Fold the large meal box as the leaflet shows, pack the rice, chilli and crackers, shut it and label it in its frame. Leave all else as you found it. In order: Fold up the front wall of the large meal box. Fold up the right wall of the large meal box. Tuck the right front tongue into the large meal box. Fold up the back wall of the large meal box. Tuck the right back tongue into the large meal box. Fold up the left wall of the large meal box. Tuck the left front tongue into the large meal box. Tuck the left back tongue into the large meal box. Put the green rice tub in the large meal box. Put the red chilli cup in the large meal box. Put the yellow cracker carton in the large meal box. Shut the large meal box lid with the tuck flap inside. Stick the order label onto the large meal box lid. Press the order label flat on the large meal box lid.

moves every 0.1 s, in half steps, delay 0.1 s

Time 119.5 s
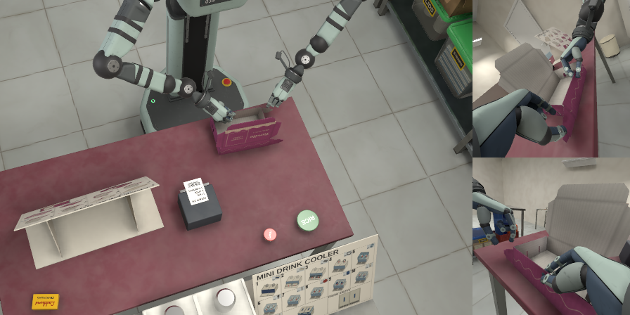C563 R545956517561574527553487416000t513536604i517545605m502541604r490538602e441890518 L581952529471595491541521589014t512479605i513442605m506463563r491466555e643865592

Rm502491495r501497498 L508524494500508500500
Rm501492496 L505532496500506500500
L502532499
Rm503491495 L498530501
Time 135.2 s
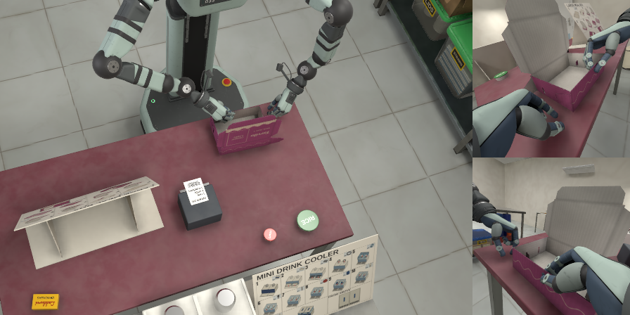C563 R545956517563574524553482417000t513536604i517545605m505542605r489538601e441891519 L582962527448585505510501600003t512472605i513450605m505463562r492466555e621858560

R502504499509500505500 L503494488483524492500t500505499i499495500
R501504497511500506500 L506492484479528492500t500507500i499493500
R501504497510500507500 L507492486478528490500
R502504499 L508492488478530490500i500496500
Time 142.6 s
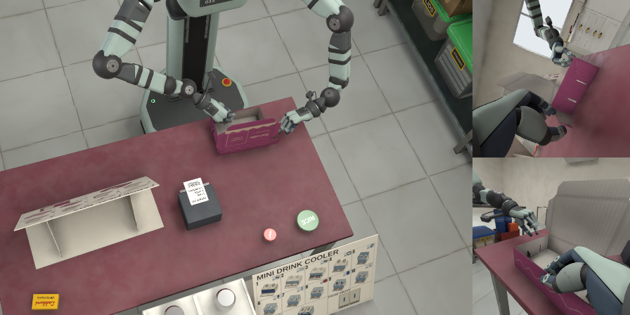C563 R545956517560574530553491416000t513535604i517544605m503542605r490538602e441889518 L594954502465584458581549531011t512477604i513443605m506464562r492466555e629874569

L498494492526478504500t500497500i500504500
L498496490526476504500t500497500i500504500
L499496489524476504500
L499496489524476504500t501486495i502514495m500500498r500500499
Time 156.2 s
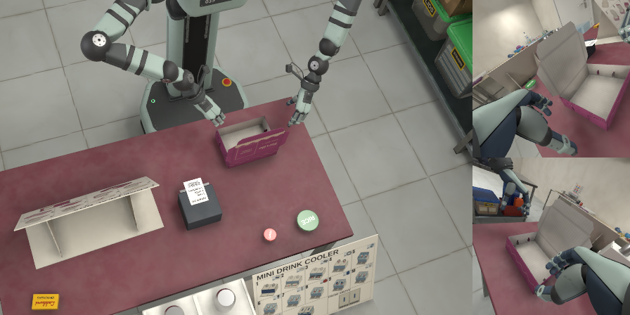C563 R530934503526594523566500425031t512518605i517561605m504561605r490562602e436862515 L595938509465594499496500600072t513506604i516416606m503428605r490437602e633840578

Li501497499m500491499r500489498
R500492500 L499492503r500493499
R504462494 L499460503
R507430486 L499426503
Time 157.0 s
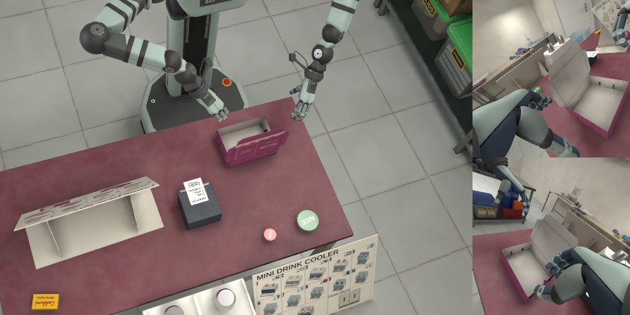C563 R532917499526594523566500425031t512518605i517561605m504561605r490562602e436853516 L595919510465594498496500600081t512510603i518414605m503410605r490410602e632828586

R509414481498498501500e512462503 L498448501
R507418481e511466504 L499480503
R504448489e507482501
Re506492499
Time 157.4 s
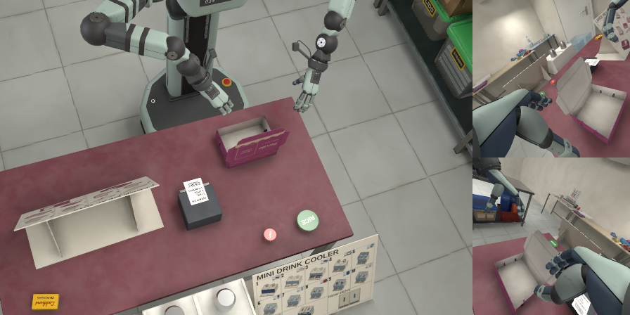C563 R533898495526594522566500425031t512518605i517561605m504561605r490562602e438844517 L595908510465594498496500600081t512510603i518414605m503410605r490410602e630822591

hold
L498498501499500498500
hold
hold
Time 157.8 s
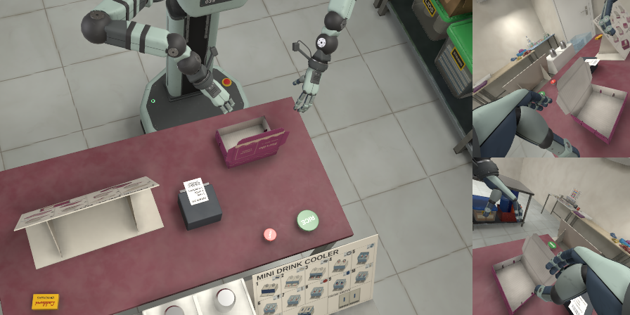C563 R534896494525594523567500425031t512518605i517561605m504561605r490562602e438843517 L595908509466594498496500600081t512510603i518414605m503410605r490410602e630822591

hold
B505497502
B514491506
B524485510
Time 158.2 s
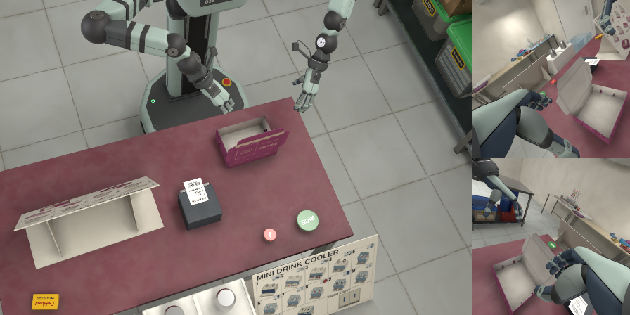C563 R534896494525594522567500425031t512518605i517561605m504561605r490562602e438843516 L595907509466594498496501600081t512510603i518414605m503410605r490410602e629822590

B532479514
B539475517
R497500497 B545471520
B550469521
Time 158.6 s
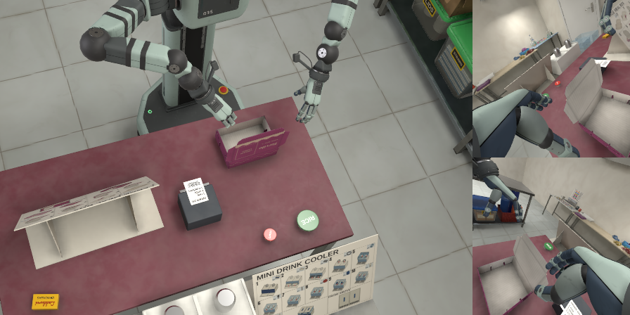C563 R535896479525594524570500428031t512518605i517561605m504561605r490562602e439843498 L596908497466594497492501600081t512510603i518414605m503410605r490410602e627822579

R500498504500500500500 L500498504 B551468522
R499498503 B551468522
R499498503 B549469521
B545472519
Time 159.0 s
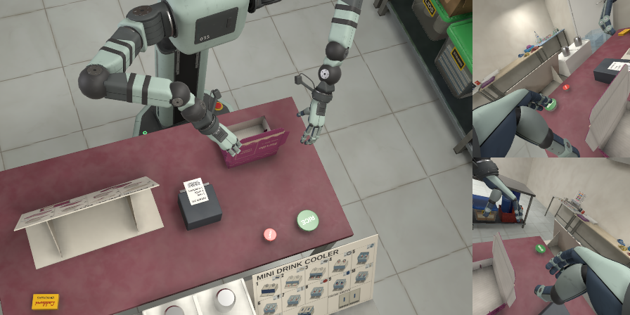C563 R539896455523594525574500433031t512518605i517561605m504561605r490562602e442843468 L599908477466594495485500599081t512510603i518414605m503410605r490410602e624822562

B538476517
B530480513
B521485509
B512492505
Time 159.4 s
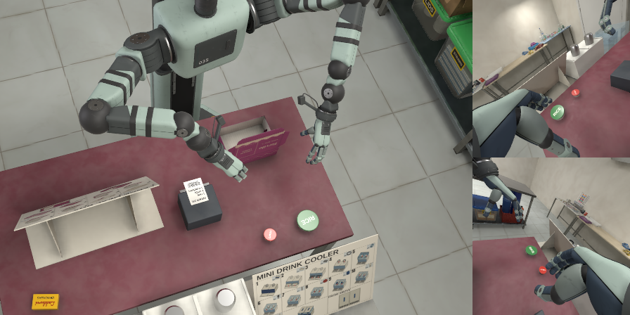C563 R543897436522594527577500437031t512518605i517561605m504561605r490562602e445843444 L602908461467594493480500598081t512510603i518414605m503410605r490410602e623822548

hold
hold
hold
hold
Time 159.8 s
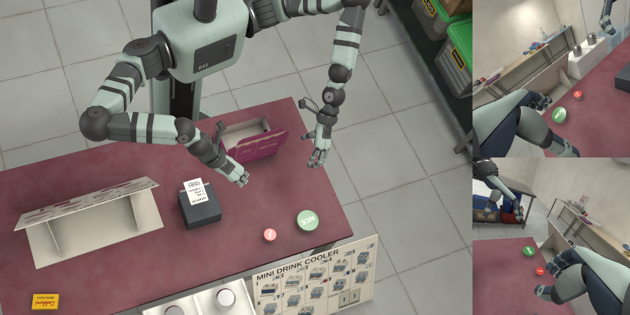C563 R544896433521594527578500437031t512518605i517561605m504561605r490562602e446843440 L602908459467594493479501598081t512510603i518414605m503410605r490410602e623822545

hold
hold
hold
hold
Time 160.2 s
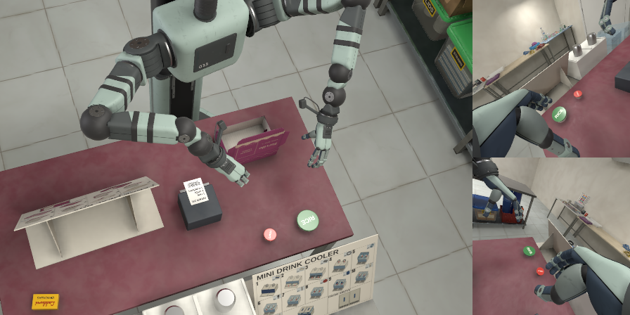C563 R544896433521594527578500437031t512518605i517561605m504561605r490562602e446843440 L602908459467594493480500598081t512510603i518414605m503410605r490410602e623822545

hold
hold
R512524483489492505500t500497500i500503500m500503500r500503500 L504522476499508487500
R526550466478486510500t500493500i500506500m500506500r500507500 L509546452500516476500
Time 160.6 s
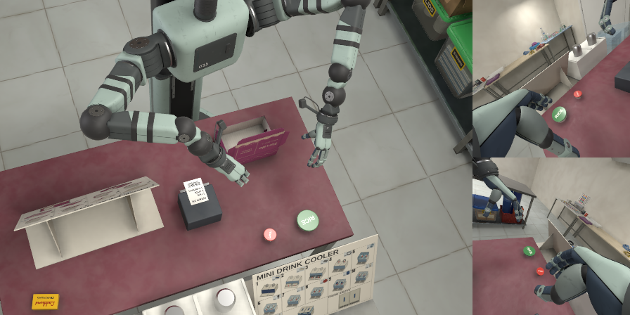C563 R544896433521594527578500437031t512518605i517561605m504561605r490562602e446843440 L602908459467594493480501598081t512510603i518414605m503410605r490410602e622822545

R532564459474484514500t500490500i500509500m500509500r500510500 L510558440500520471500
R532562459473482513500t500489500i500511500m500511500r500511500 L512556440499520470500
R529558462473482513500t500489500i500511500m500511500r500511500 L512554444499520470500
R528558465473482513500 L509552447497520470500
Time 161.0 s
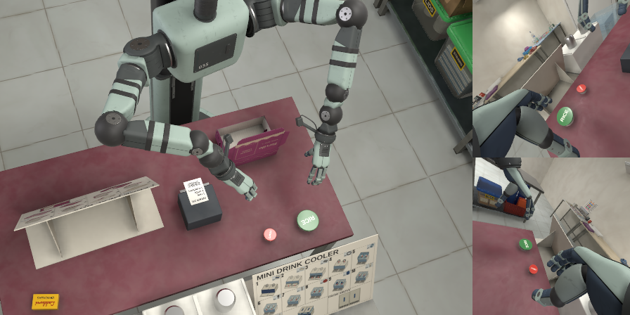C563 R550909424510599512585497447048t512509605i517570605m504570605r490571602e457844437 L606919447485599496493503600081t512510603i518414605m503410605r490410602e618826528

R528558465473484513500 L509554447497520470500
R529558462473484513500e558528491 L513556446497520470500
R529560462473482513500 L512556444499520470500
R529562462473482513500 L512556444499518470500
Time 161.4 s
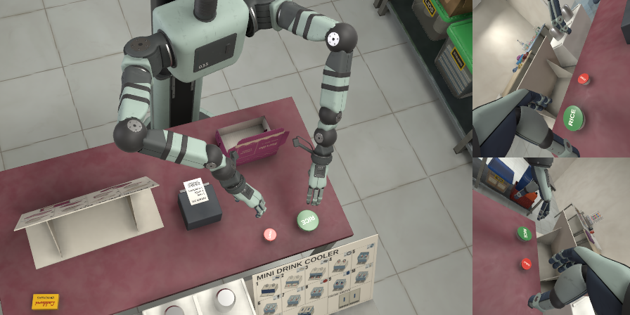C563 R556922415500600492591497460063t512501605i517577605m504577605r490578602e469848435 L609931435507600496510504599081t512510603i518414605m503410605r490410602e612834512

R529560462472484511500 L510556445497520470500
R526554466474484510500 L511550451498518472500
R518532481484490508500 L505530472499512483500
L501508493
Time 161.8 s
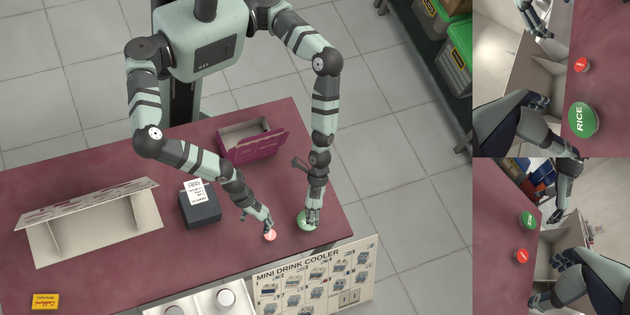C563 R562935406493596473596499472063t512501605i517577605m504577605r490578602e481854434 L612944422527596493525500597081t512510603i518414605m503410605r490410602e603847501

R499498503
hold
L499498503
hold
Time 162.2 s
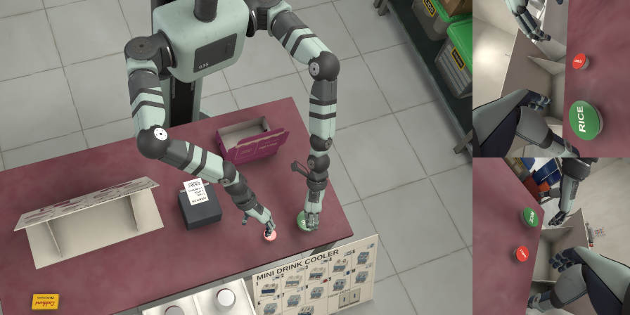C563 R563936405492595470596500473063t512501605i517577605m504577605r490578602e483855435 L612945421529595492527500596081t512510603i518414605m503410605r490410602e602848500

L498520501
L496554502
L495572503
L496564502
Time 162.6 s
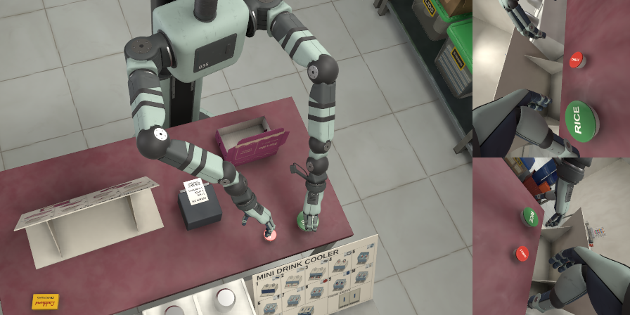C563 R563936405492595470596500473063t512501605i517577605m504577605r490578602e483855435 L612950421529595492526500596081t512510603i518414605m503410605r490410602e602853498

L496550502
L499542503
L500530504
L499514503
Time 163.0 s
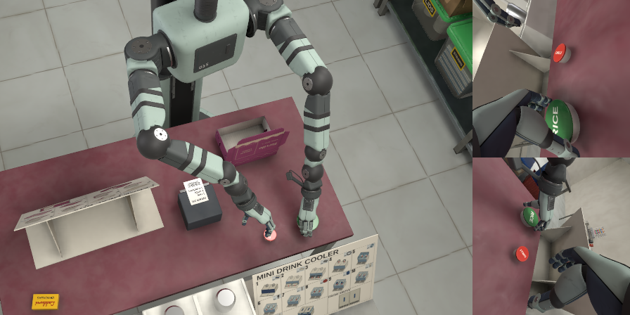C563 R563936405492595470596500473063t512501605i517577605m504577605r490578602e483855435 L611963421529595492526500596081t512510603i518414605m503410605r490410602e601864497

L499502503i500497499
hold
Li500503500m500505500r500504500
Li500505500m500506500r500505500
Lm500506500r500505500
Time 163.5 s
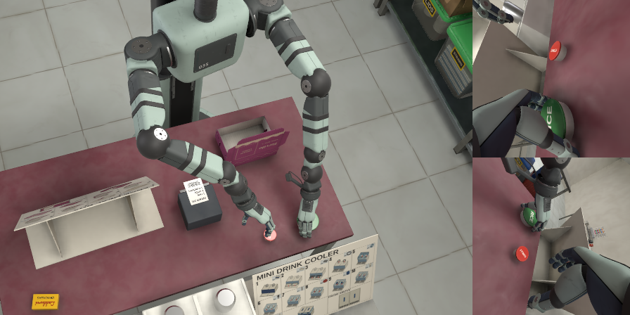C563 R563936405492595470596500473063t512501605i517577605m504577605r490578602e483855435 L611965421529595492526500596081t512511603i518412605m503411605r490410602e600866497

Li500497499m500506500r500505500
Lm500506501r500505500
R499498503 Lm500506501r500505500
Lm500506500r500505500
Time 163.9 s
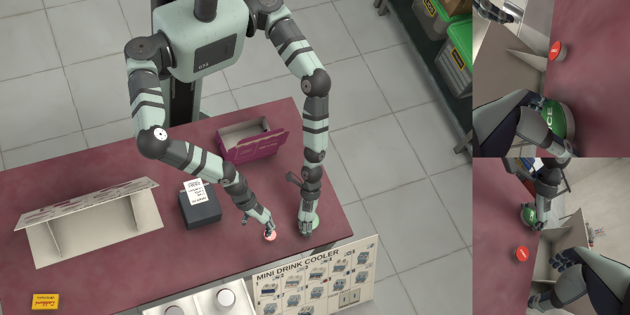C563 R563936405492595470596500473063t512501605i517577605m504577605r490578602e483855435 L611965421529595492526500596081t512512603i518416606m503419605r490417602e600866497

Lm500505500r500505500
Lm500505499r500505500
Lm500501500r500505500
Lt500495502i500501500r499500500
Lt500490503i500503501m500501500r500499500
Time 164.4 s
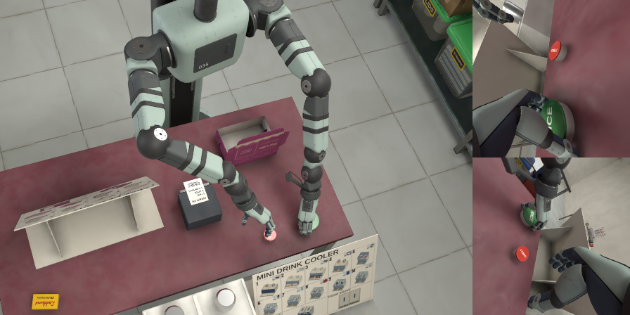C563 R563936405492595470596500473063t512501605i517577605m504577605r490578602e483855435 L611965421529595492526500596079t512511603i518415605m503424605r490425602e600866497

Lm500502500
Lt500490503i500502501m500504500
Lm500505500r500501500
Lt501492502i500503501r500502500
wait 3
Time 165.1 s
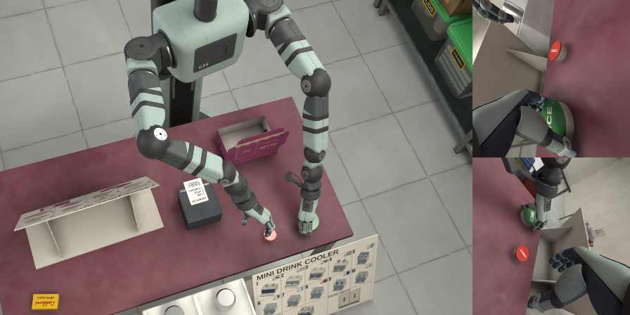C563 R563936405492595470596500473063t512501605i517577605m504577605r490578602e483855435 L611965421529595492526500596074t513507604i518416606m503424605r490424602e600866497

hold
R516510506
R547530511
R567548516 L501500502
R567554516e571554520
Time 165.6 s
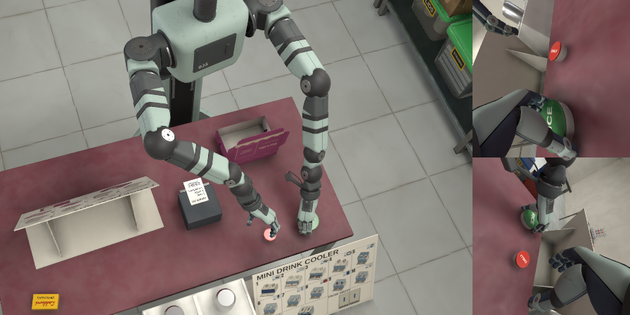C563 R569941406492595470596500473063t512501605i517577605m504577605r490578602e488857435 L611965421529595492526500596074t513507604i518417606m503424605r490424602e600866497

R545558512t500503500i500497500m500497500r500497500 L501488502t500494501r500502500
R521562508m500499499 L499468503
R505558502t500501500i500498500m500499500r500498500 L499444503
R499546503t500501500i500499500m500499500r500499500 L497426503e510444508
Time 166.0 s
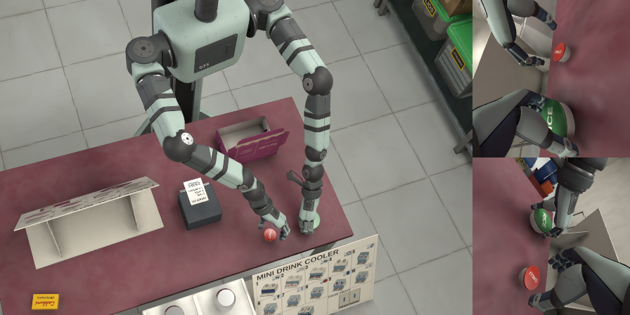C563 R578954407491595471596501473059t512503605i517575605m504576605r490576602e499868439 L611961421529595492526500596073t513506604i518417606m503425606r489425602e601863497

R497536503 L510418507t498496501e516442515
R497534503 L531420514
R499526503t500502500i500496500m500497500r500496500 L549420519t498493501i499504500m501506499r500502500
R499510503t500504500i500494500m500495500r500494500 L552422522500500500500
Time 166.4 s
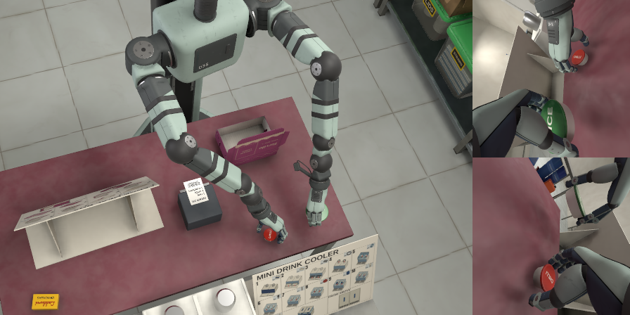C563 R578963407491595470596500473058t512504605i517575605m504575605r490575602e502875441 L616944423530595492526500596073t512507604i518417606m503425606r489425602e604849500

Rt500504500m500495500 L541414517
R496498502t500504500i500495500m500495500r500495500 L520402511t499494502i500499500m500506500r500503500
Rt500504500i500495500m500495500r500495500 L502416504
Rt500504500i500495500m500495500r500495500 L495458503i500501500r500502500
